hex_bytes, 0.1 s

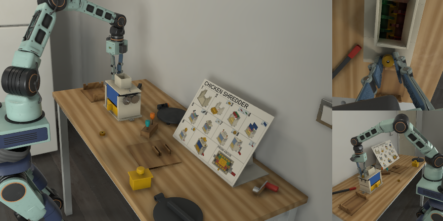R -210 656 1770, 0 100 -1, -61 -1 -79, 25. Base. Camera 827, 3 43 90, 100 -7 0

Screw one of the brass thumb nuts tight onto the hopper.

8028068007FE800A78FF8800800800
